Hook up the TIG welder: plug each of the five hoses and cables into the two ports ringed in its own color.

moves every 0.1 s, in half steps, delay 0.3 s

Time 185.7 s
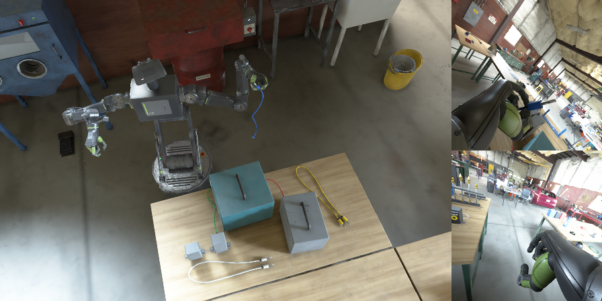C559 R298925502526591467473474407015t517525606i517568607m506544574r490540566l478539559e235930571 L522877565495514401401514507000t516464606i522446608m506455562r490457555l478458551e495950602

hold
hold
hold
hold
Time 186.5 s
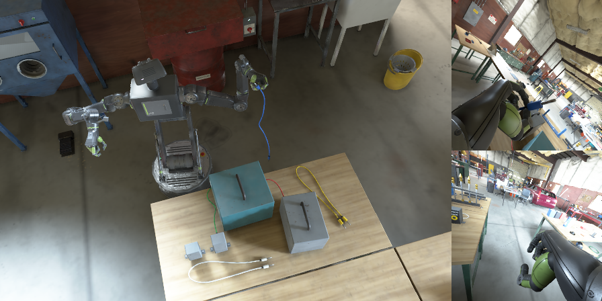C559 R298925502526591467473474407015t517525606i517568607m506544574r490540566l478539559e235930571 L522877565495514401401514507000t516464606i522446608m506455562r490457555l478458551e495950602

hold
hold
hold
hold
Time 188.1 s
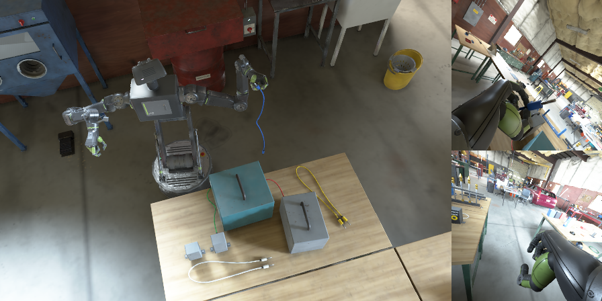C559 R298925502526591467473474407015t517525606i517568607m506544574r490540566l478539559e235930571 L522877565495514401401514507000t516464606i522446608m506455562r490457555l478458551e495950602

hold
hold
hold
hold
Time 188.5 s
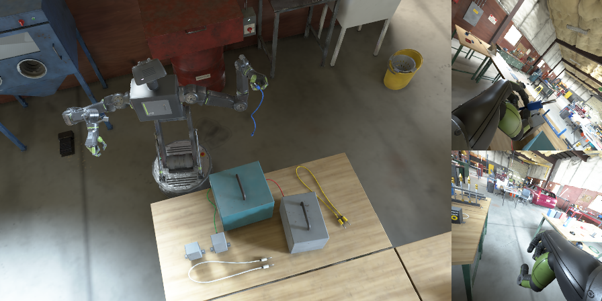C559 R298925502526591467473474407015t517525606i517568607m506544574r490540566l478539559e235930571 L522877565495514401401514507000t516464606i522446608m506455562r490457555l478458551e495950602

hold
hold
hold
hold
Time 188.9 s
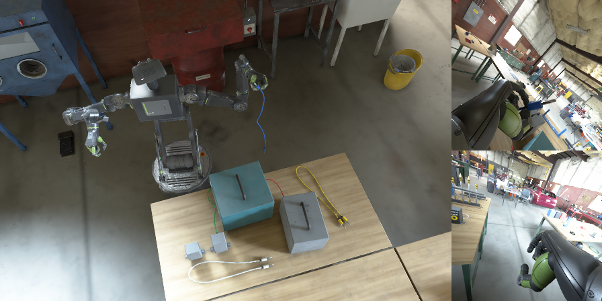C559 R298925502526591467473474407015t517525606i517568607m506544574r490540566l478539559e235930571 L522877565495514401401514507000t516464606i522446608m506455562r490457555l478458551e495950602

hold
hold
hold
hold
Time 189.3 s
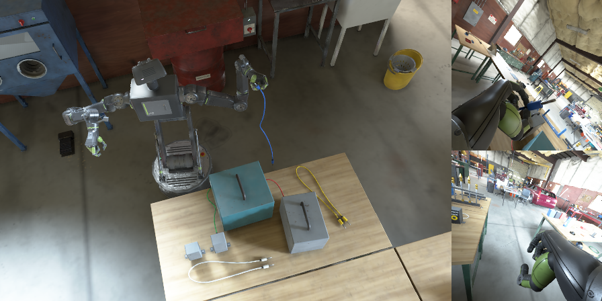C559 R298925502526591467473474407015t517525606i517568607m506544574r490540566l478539559e235930571 L522877565495514401401514507000t516464606i522446608m506455562r490457555l478458551e495950602

hold
hold
hold
hold
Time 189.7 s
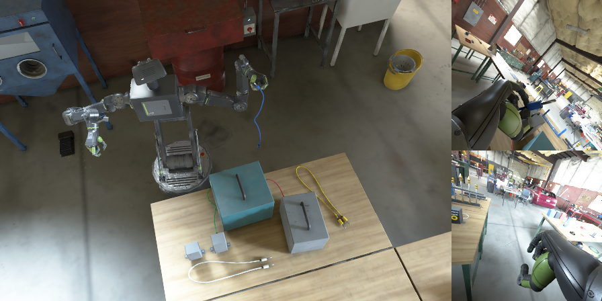C559 R298925502526591467473474407015t517525606i517568607m506544574r490540566l478539559e235930571 L522877565495514401401514507000t516464606i522446608m506455562r490457555l478458551e495950602

hold
hold
hold
hold
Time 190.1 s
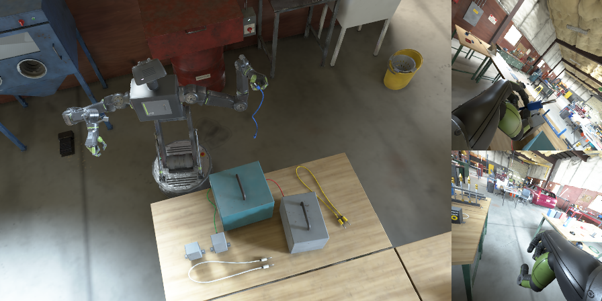C559 R298925502526591467473474407015t517525606i517568607m506544574r490540566l478539559e235930571 L522877565495514401401514507000t516464606i522446608m506455562r490457555l478458551e495950602

hold
hold
hold
hold
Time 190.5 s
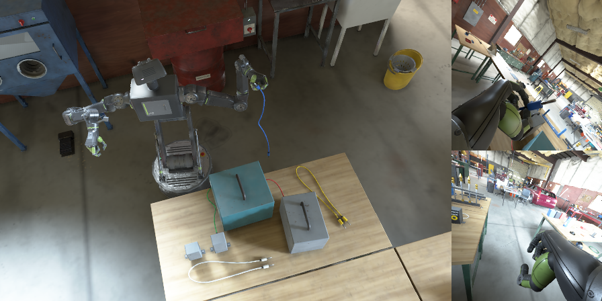C559 R298925502526591467473474407015t517525606i517568607m506544574r490540566l478539559e235930571 L522877565495514401401514507000t516464606i522446608m506455562r490457555l478458551e495950602

hold
hold
hold
hold
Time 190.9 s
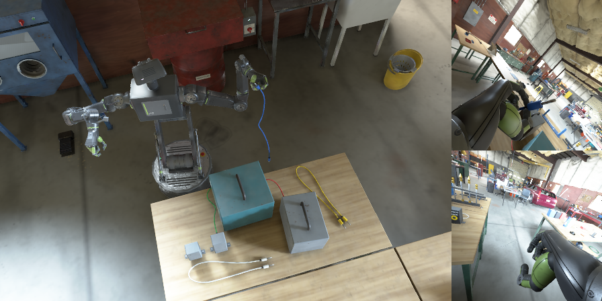C559 R298925502526591467473474407015t517525606i517568607m506544574r490540566l478539559e235930571 L522877565495514401401514507000t516464606i522446608m506455562r490457555l478458551e495950602

hold
hold
hold
hold
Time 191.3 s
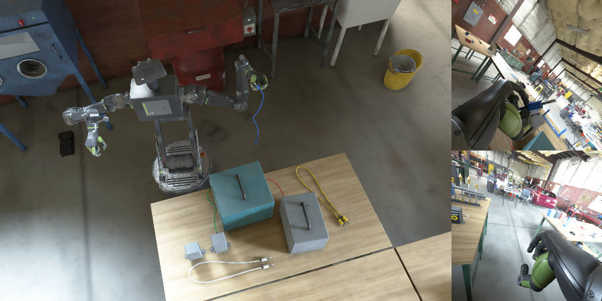C559 R298925502526591467473474407015t517525606i517568607m506544574r490540566l478539559e235930571 L522877565495514401401514507000t516464606i522446608m506455562r490457555l478458551e495950602

hold
hold
hold
hold
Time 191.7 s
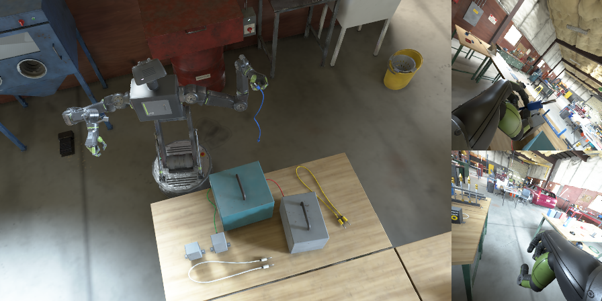C559 R298925502526591467473474407015t517525606i517568607m506544574r490540566l478539559e235930571 L522877565495514401401514507000t516464606i522446608m506455562r490457555l478458551e495950602

hold
hold
hold
hold
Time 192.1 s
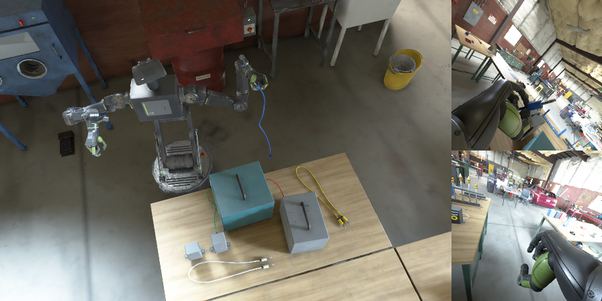C559 R298925502526591467473474407015t517525606i517568607m506544574r490540566l478539559e235930571 L522877565495514401401514507000t516464606i522446608m506455562r490457555l478458551e495950602

hold
hold
hold
hold
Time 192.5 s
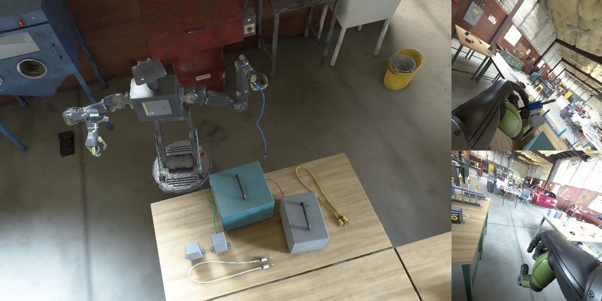C559 R298925502526591467473474407015t517525606i517568607m506544574r490540566l478539559e235930571 L522877565495514401401514507000t516464606i522446608m506455562r490457555l478458551e495950602

hold
hold
hold
hold
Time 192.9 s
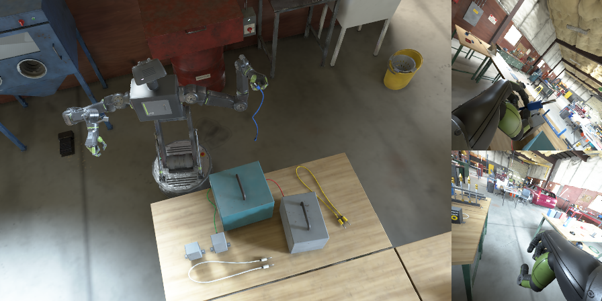C559 R298925502526591467473474407015t517525606i517568607m506544574r490540566l478539559e235930571 L522877565495514401401514507000t516464606i522446608m506455562r490457555l478458551e495950602

hold
R498496500 L498494500
R498484500e500484500 L498482500e500484500
R498470500e500468502 L498468500e500470500
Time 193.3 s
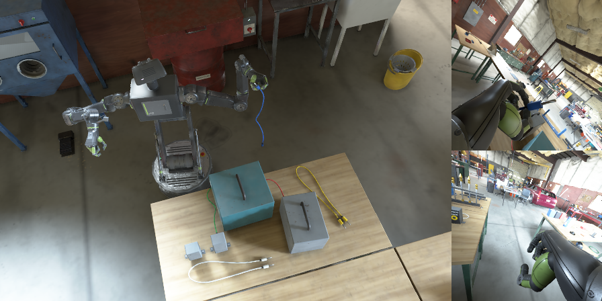C559 R298925502526591467473474407015t517525606i517568607m506544574r490540566l478539559e235930571 L522877565495514401401514507000t516464606i522446608m506455562r490457555l478458551e495950602

R498464500e499460504 L498462500e498464500
R498472500e500468502 L498470500e498472500
R498484500e500482502 L498484500t502490495
Lt503488494i500511493
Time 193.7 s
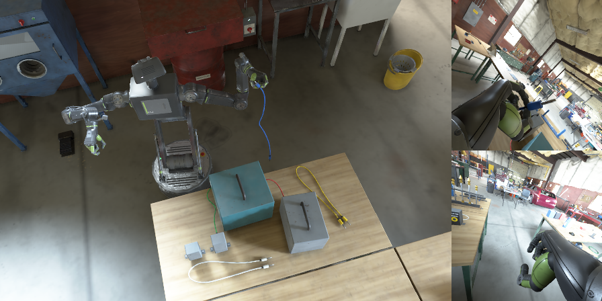C559 R298920502526591467473474407015t517525606i517568607m506544574r490540566l478539559e235927571 L522872565495514401401514507000t516464606i522446608m506455562r490457555l478458551e495946602

Lt503486493i500513492
Lt503484491i502515490
Lt504483490i504516489
Lt504482489i504517488
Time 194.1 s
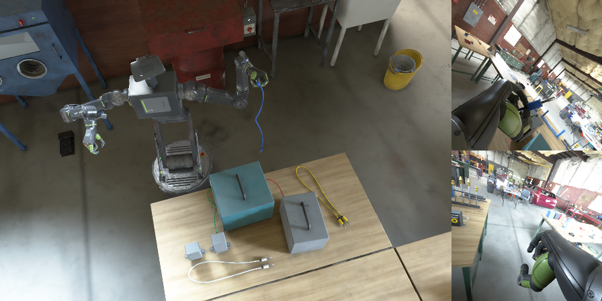C559 R298917502526591467473474407015t517525606i517568607m506544574r490540566l478539559e235923571 L522870564495514401401514507000t516464606i519446608m506455562r490457555l478458551e495943602

Lt504481489
hold
hold
B503505500
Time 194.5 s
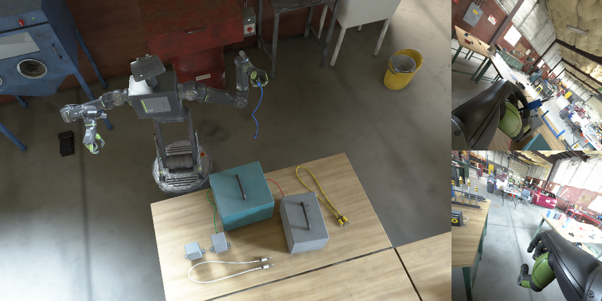C559 R298917502526591467473474407015t517525606i517568607m506544574r490540566l478539559e235923571 L522869565495514401401514507000t516463606i519446608m506455562r490457555l478458551e495943602

B510517500
L502500498 B518529500
B521534501
R518498489 B518530501
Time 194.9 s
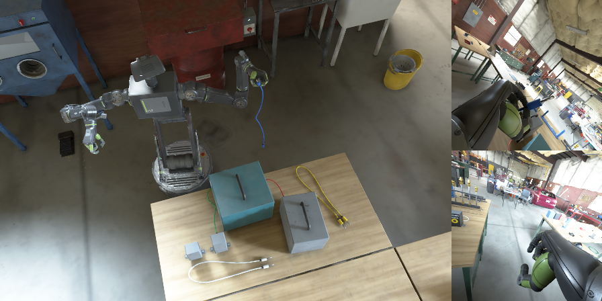C559 R298917502527591467473474407015t517525606i517568607m506544574r490540566l478539559e236923571 L522869565495513401401515507000t516463606i519446608m506455562r490457555l478458551e496943601

B511517500
hold
hold
hold
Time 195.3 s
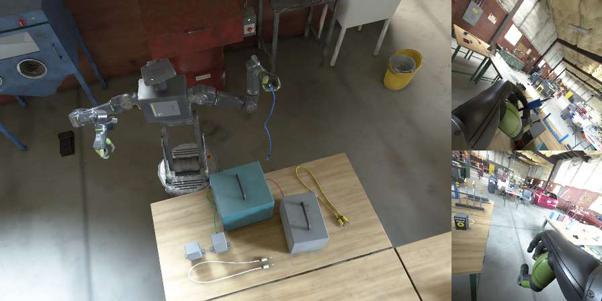C559 R316917493526591468474474407015t517525606i517568607m506544574r490540566l479539559e249923563 L540871556495514401401513507000t516463606i519446608m506455562r490457555l478458551e509943595

hold
hold
hold
hold
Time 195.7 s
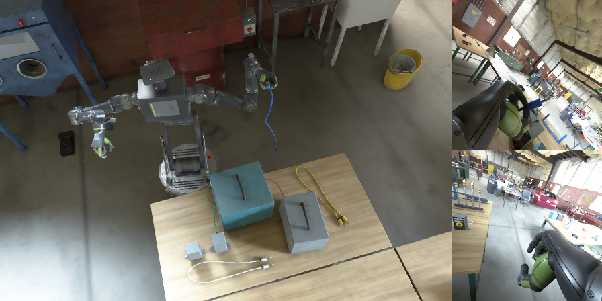C559 R311917495526591467473474407015t517525606i517568607m506544574r490540566l479539559e250922565 L534868558496513401401515506000t516463606i519446608m506455562r490457555l478458551e511942594

hold
hold
hold
hold
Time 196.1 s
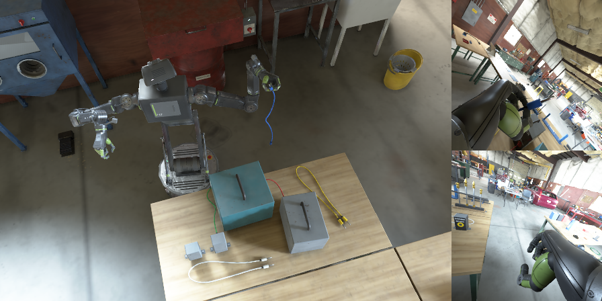C559 R314917494526591467474474407015t517525606i517568607m506544574r490540566l479539559e250923563 L538870556495514401401514507000t516463606i519446608m506455562r490457555l478458551e510943594

hold
hold
hold
hold
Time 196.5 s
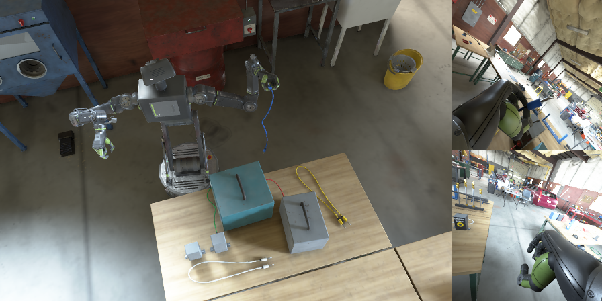C559 R313917494526591467473474407015t517525606i517568607m506544574r490540566l479539559e250923563 L537869557495514401401514507000t516463606i519446608m506455562r490457555l478458551e510943594

hold
hold
hold
hold
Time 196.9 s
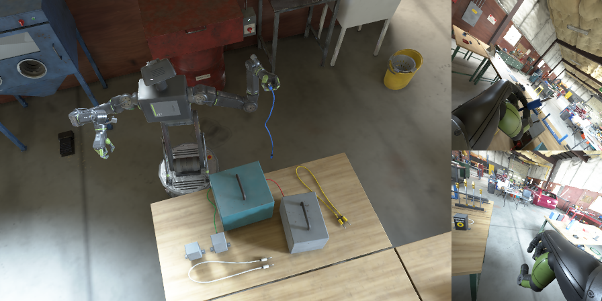C559 R313917494526591467473474407015t517525606i517568607m506544574r490540566l479539559e250923563 L537869557495514401401514507000t516463606i519446608m506455562r490457555l478458551e510943594

hold
hold
hold
hold
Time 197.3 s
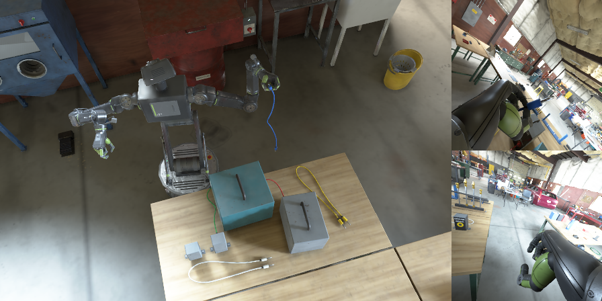C559 R313917494526591467473474407015t517525606i517568607m506544574r490540566l479539559e250923563 L537869557495514401401514507000t516463606i519446608m506455562r490457555l478458551e510943594

hold
hold
hold
hold
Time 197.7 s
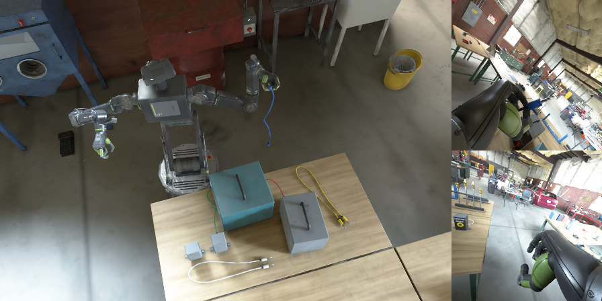C559 R313917494526591467473474407015t517525606i517568607m506544574r490540566l479539559e250923563 L537869557495514401401514507000t516463606i519446608m506455562r490457555l478458551e510943594

hold
hold
hold
hold
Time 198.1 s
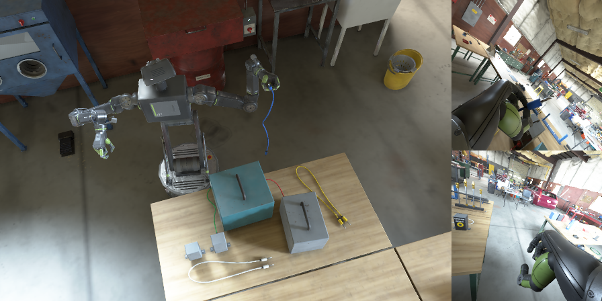C559 R313917494526591467473474407015t517525606i517568607m506544574r490540566l479539559e250923563 L537869557495514401401514507000t516463606i519446608m506455562r490457555l478458551e510943594

hold
hold
hold
L498488498498498500500
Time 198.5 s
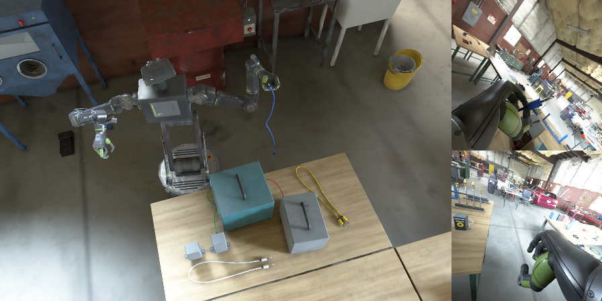C559 R313917494526591467473474407015t517525606i517568607m506544574r490540566l479539559e250923563 L537869557495514401401514507000t516463606i519446608m506455562r490457555l478458551e510943594

L501472496496494499500
L502446490492486501500
L503422486487480502500
L503412484486480501500
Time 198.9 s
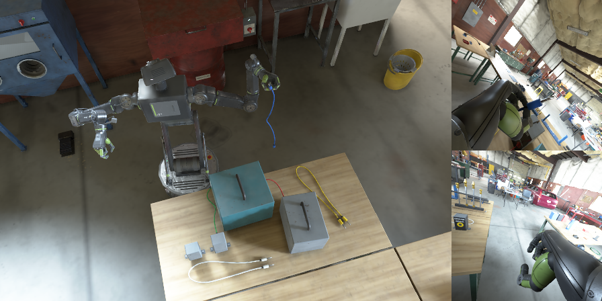C559 R313917494526591467473474407015t517525606i517568607m506544574r490540566l479539559e250923563 L538868557497513401401514505000t516463606i519446608m506455562r490457555l478458551e511942594

L503410482486478501500
L505412483484478501500
L505412483484478499500
L506412481484478499500
